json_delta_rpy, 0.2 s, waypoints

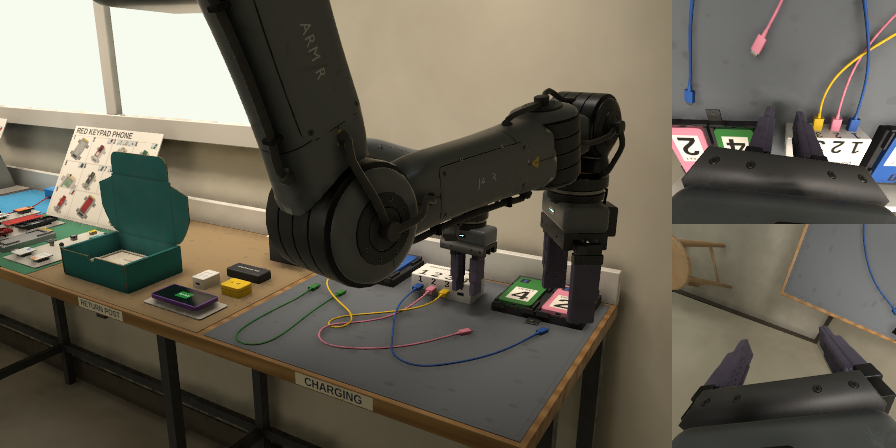R 385 75 214, 0 0 -100, 0 100 0, 94. L 335 492 56, 0 0 -100, -75 66 0, 28. Base. Camera 137 -654 526, -4 96 -29, 100 4 -3

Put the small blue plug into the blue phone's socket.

{"right": {"position": {"x": 0.2, "y": -0.2, "z": 0.1}}, "left": {"position": {"x": 42.0, "y": -35.0, "z": -1.0}, "rotation": {"roll": 0.0, "pitch": 0.0, "yaw": -3.5}}, "base": {"forward": 0.1, "left": 0.2, "turn_left": 0.0}}
